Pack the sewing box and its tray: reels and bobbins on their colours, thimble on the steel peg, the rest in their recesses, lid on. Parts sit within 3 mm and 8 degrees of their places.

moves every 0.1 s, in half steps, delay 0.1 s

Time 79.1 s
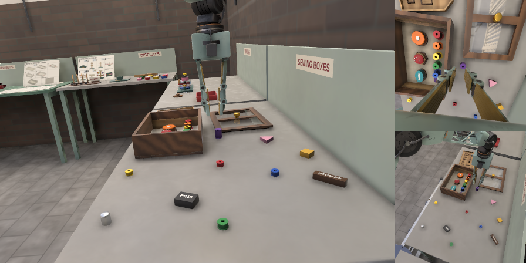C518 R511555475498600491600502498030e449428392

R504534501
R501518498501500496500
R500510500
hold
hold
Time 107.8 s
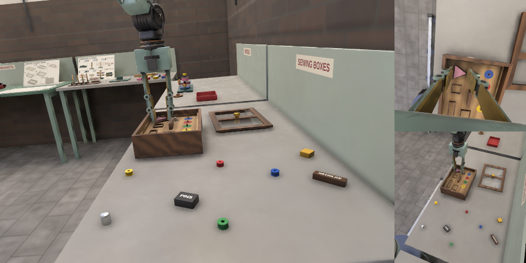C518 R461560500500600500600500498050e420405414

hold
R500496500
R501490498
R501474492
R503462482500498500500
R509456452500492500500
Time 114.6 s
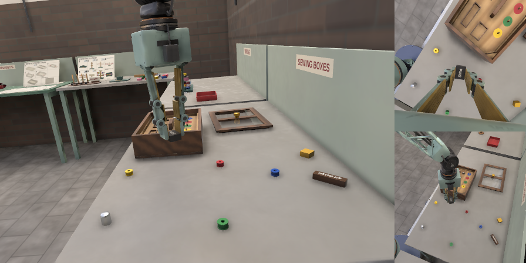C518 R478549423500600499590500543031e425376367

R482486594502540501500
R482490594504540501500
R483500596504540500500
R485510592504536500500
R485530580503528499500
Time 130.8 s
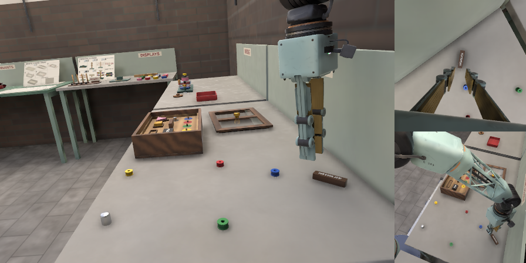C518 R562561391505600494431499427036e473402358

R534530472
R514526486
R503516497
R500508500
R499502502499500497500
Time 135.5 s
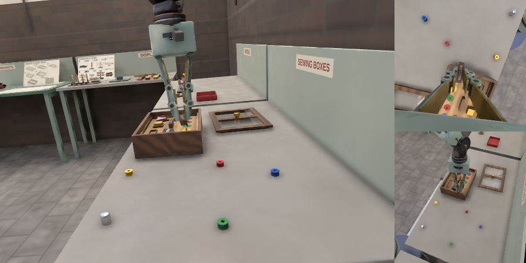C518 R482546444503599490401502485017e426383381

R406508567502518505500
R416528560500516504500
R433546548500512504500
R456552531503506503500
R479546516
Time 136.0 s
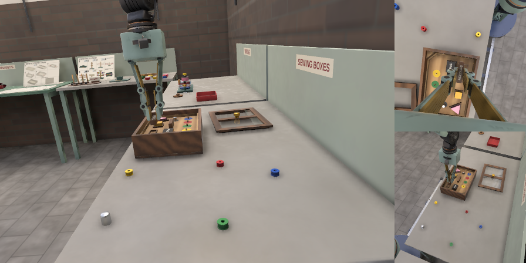C518 R459551459501599490400501501017e417387393

R494532504
R499520502
R500510500
hold
hold
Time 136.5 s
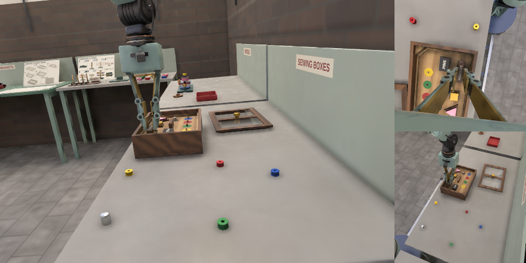C518 R457557460500600491400500501017e418389395

hold
R500502500
R501504503
R501508503500502500500
R499510502
R499510502
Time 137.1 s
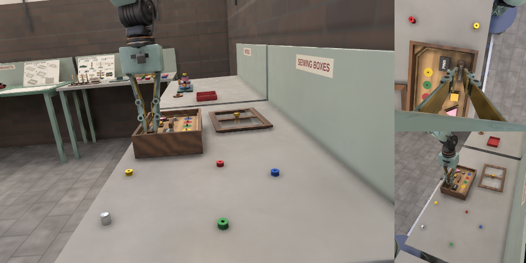C518 R458558461500600491400500502017e418389396

R500508500
R500506500
hold
hold
R500500500500500500511
hold
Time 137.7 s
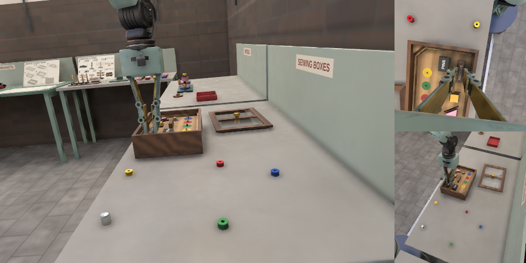C518 R457560461500600491400500502017e419390397

hold
hold
hold
hold
R500498500
R500494500
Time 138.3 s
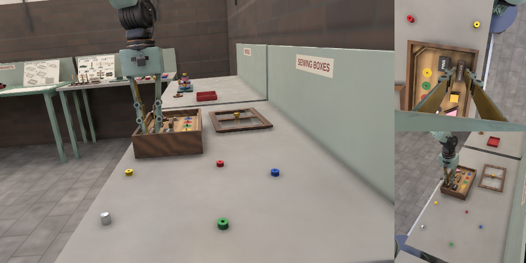C518 R457560461500600491400500502028e419390397

R501482498
R503466497
R518452487
R542446469
R566454450502500501500
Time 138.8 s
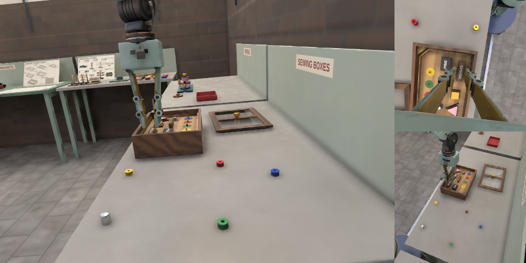C518 R459553460500600492400500502028e418387393

R583472437
R592496430502500501500
R595510429
R596516427501500498500
R595520429501500496500
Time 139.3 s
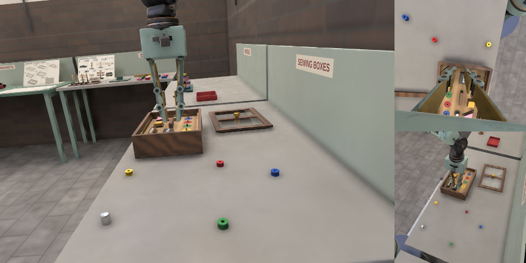C518 R479548444498600494400499502028e427384381

R593520428501500496500
R593522428501500496500
R594522431501500496500
R592522430501500496500
R595522429501500496500
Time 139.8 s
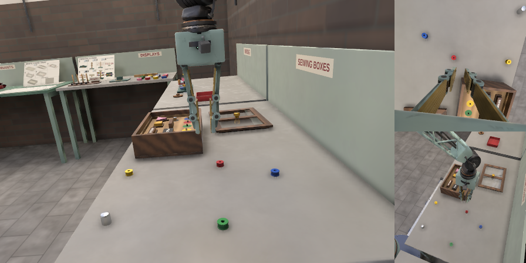C518 R504553427498600497400499502028e442386373

R595524429501500496500
R595526429501500496500
R592528430501500496500
R587532434
R577538441
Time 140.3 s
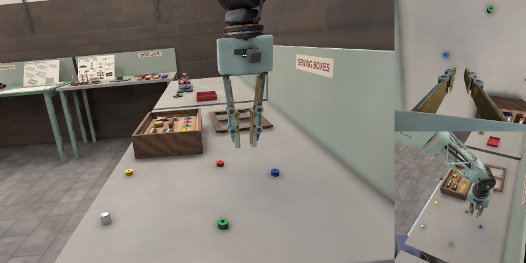C518 R530560407498600500400498502028e461394362

R559536456500500496500
R537534471
R518526487
R505520498
R500510500
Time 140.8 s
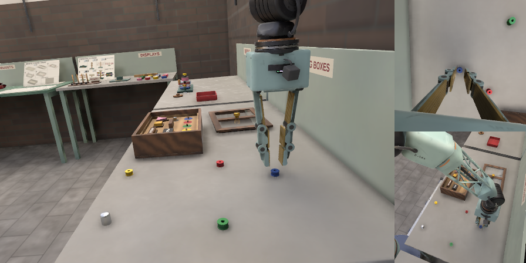C518 R542567399499600501400499502028e469399360

hold
hold
hold
hold
R500508500500500500511
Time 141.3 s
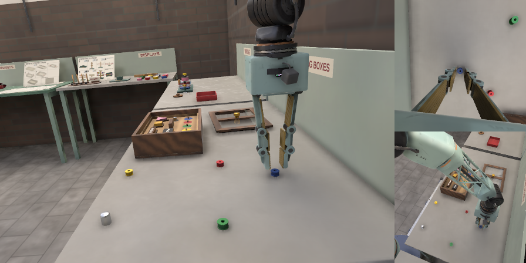C518 R542568399500600500400500502028e469399360

R502516501
R502522501
R500522500
R498518499
R500512500
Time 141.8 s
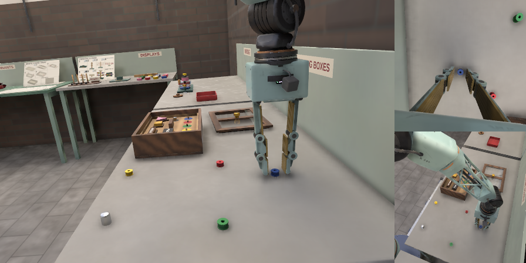C518 R542573399500600500400500502039e471401361

R500504500
hold
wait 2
R500500500500500500472
hold
hold
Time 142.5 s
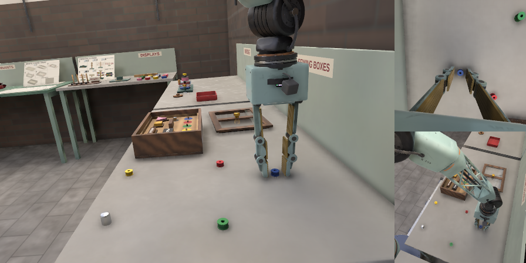C518 R542574399500600500400500502037e471402362

hold
hold
hold
R500498500
R500494500
R496484505
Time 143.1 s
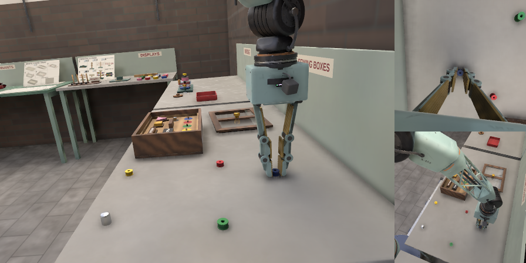C518 R542573399500600500400500502020e471402362

R493470512
R484460532
R469456561
R455458586
R448464598
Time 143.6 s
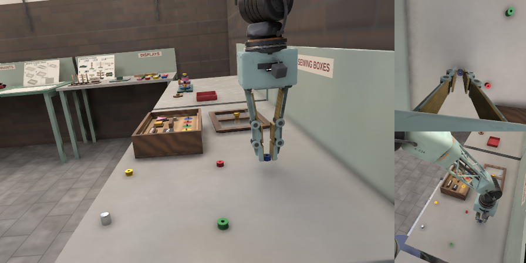C518 R537565408501600500400501502020e466398363

R449470601
R447474602
R446476604
R446476604
R447478602
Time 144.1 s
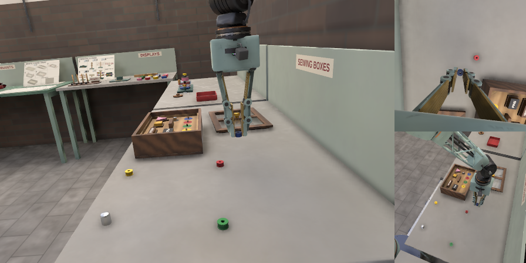C518 R521557436501600499400501502020e452396379

R447476602
R446478604
R446476604
R446478604
R446476604
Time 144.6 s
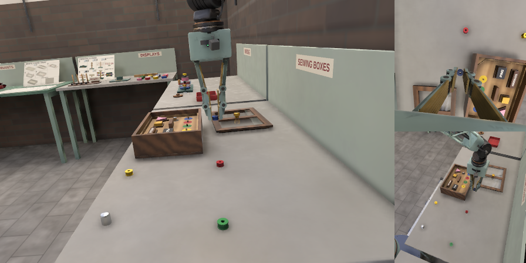C518 R507550462501600499400501502020e443398391

R448480604
R446482604
R446490604
R445500606
R451520597
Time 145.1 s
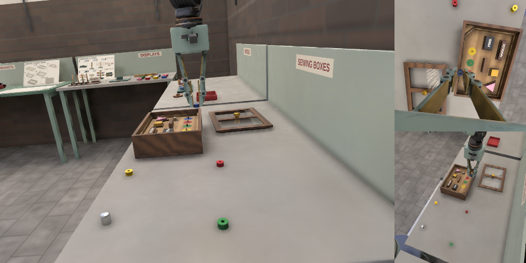C518 R494546486501600499400501502020e436402402

R460540577
R475550550
R488546526
R497530507
R500518500
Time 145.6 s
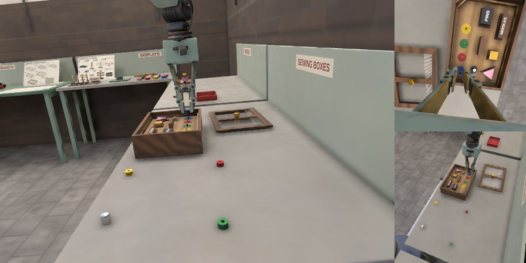C518 R486556501500600499400500502020e434411414

R501508498
R501504498
hold
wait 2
R500502500
R500506500
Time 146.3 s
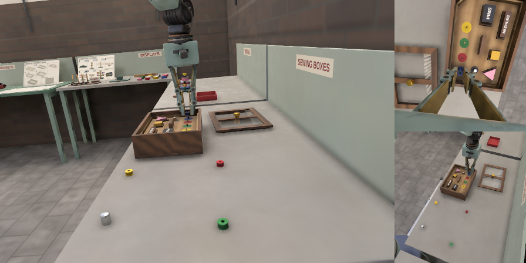C518 R486557501500600500400500502020e434412414

R500508500
R500510500
R500510500
R500510500
R500510500
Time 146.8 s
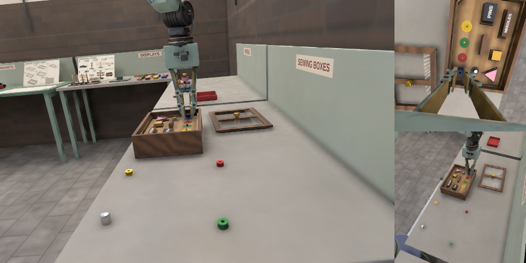C518 R486560501500600500400500502020e434412415

R500508500
R500506500
hold
hold
R500502500500500500511
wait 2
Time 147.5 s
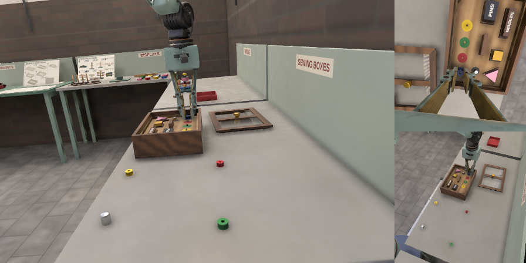C518 R486561501500600500400500502020e435413415

hold
hold
hold
R500496500
R500492500
R501482498
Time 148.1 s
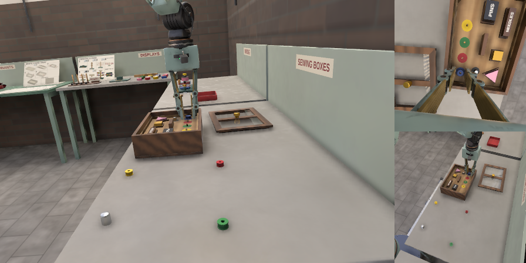C518 R486561500500600500400500502031e435413415

R501466496
R506450479
R514438452
R521444420
R525462398
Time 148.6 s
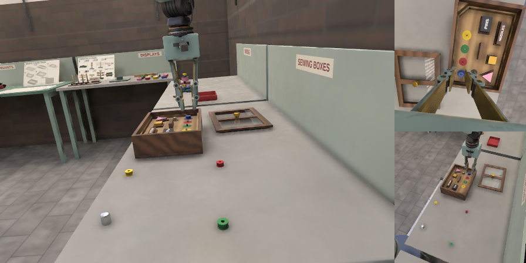C518 R488550494501600501400501502031e433407409

R529486387
R531498383
R531506383
R529510383
R529512383
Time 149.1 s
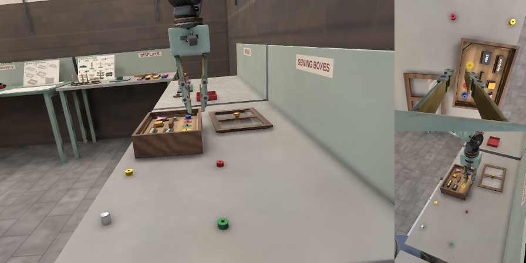C518 R496547465500600502400500502031e436394391

R531512383
R531512383
R530514385
R530518385
R531530390
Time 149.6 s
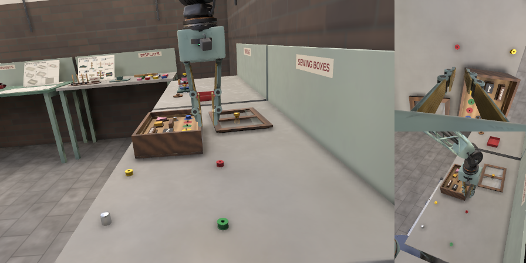C518 R504551436500600502400500502031e440387376

R524546407
R518566436
R511572466
R506558485
R501536496
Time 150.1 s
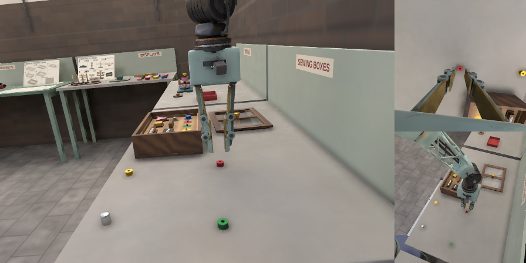C518 R509565418499600501400499502031e449389370

R500518500
R500510500
hold
hold
hold
R498508499500500500508
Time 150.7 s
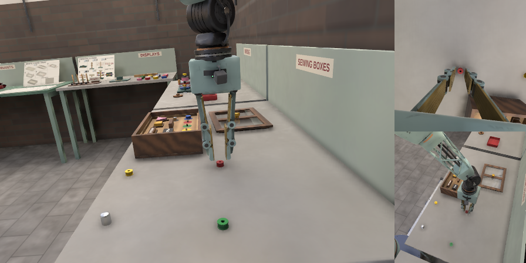C518 R510568418500600500400500502031e451392372

R499514497
R501522498
R500522500
R500518500
R500510500
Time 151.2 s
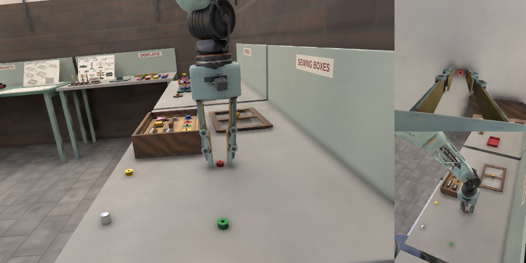C518 R509573418500600500400500502039e453394373

R500504500
hold
hold
hold
R500500500500500500472
hold
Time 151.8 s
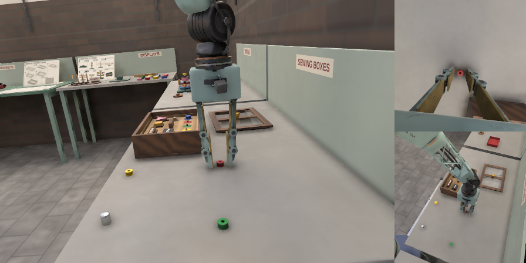C518 R509574418500600500400500502039e454394374

hold
hold
hold
hold
R500498500
R500494500
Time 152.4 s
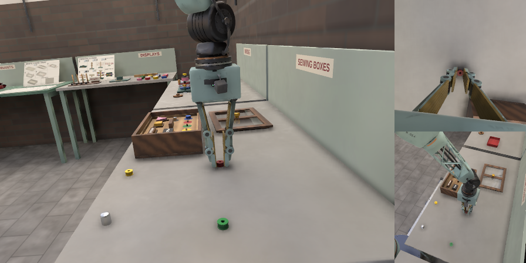C518 R509574418500600500400500502020e454394374

R500486500
R500474500
R497454507
R493432519
R488422538
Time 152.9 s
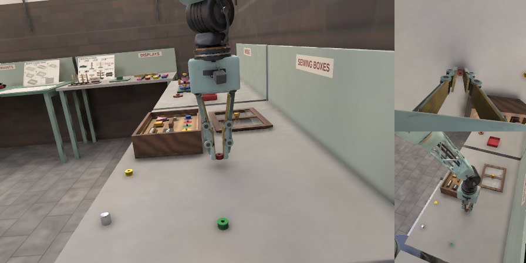C518 R509566419500600500400500502020e451391372

R481424561
R475440583
R472456596
R470472604
R466484607
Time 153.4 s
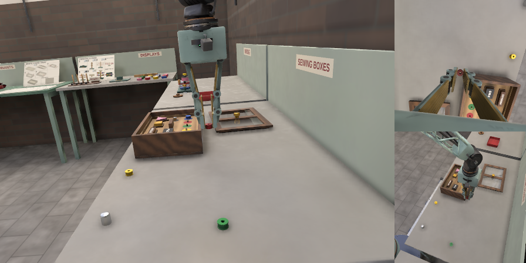C518 R503550437501600499400501502020e440387375

R466492607
R466496607
R468498608
R466500607
R467508605
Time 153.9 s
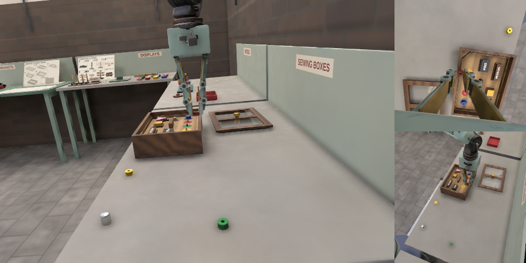C518 R494548464500600498400500502020e436392389

R468514603
R471524594
R478534575
R486538550
R493534525
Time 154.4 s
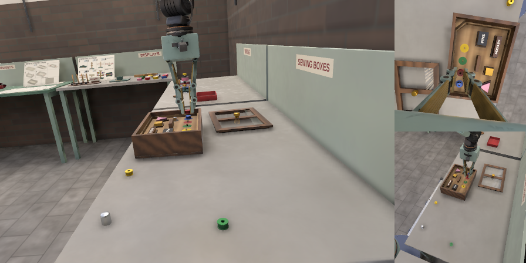C518 R487553487500600498400500502020e433402404

R497522507
R500514500
hold
R500504500
hold
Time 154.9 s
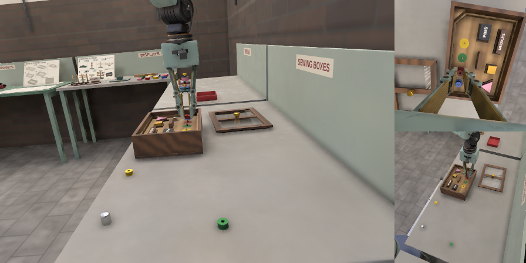C518 R486557488500600500400500502020e434405407

hold
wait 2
R500502500
R500506500
R500510500
R498510499
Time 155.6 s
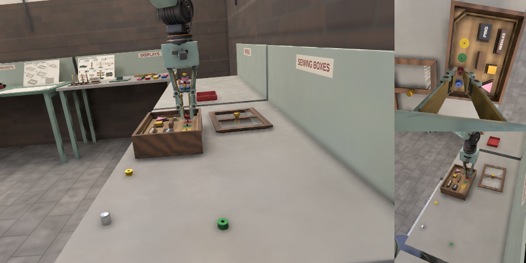C518 R486558488500600500400500502020e434406408

R498510499
R500508500
R500508500
R500508500
hold
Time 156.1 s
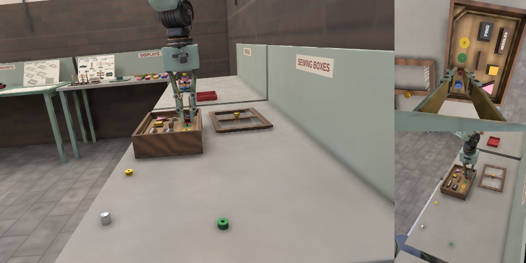C518 R486561488500600500400500502020e435406408

hold
hold
R500502500500500500511
hold
hold
hold
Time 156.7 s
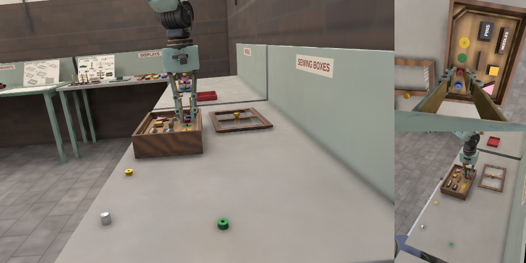C518 R486561488500600500400500502031e435407408

R500496500
R500492500
R501482498
R501468496
R503452482
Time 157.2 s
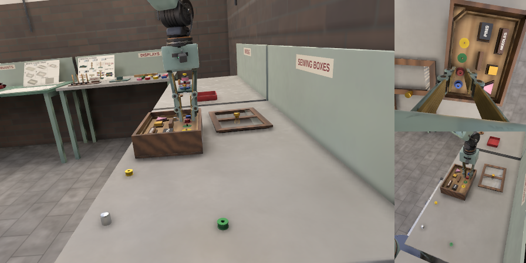C518 R486559488500600500400500502031e434406408

R506442455
R509446424
R513462402
R514486390
R513500385
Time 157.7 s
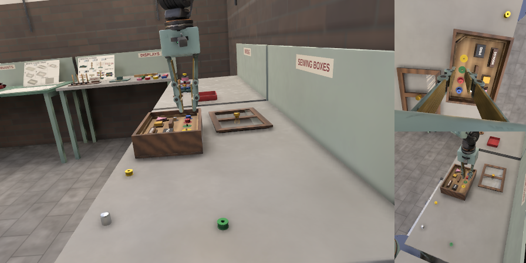C518 R489547472501600501400501502031e432395395

R514508383
R516512384
R516514384
R515514386
R515514386
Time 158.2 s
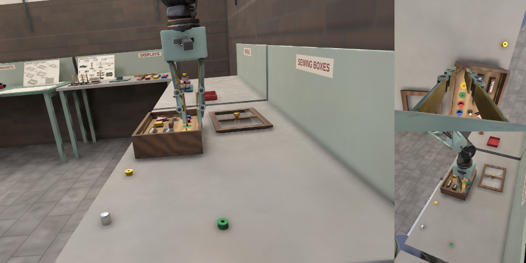C518 R493550443500600502400500502031e434385379

R515516386
R514516383
R513516385
R515516386
R515514386
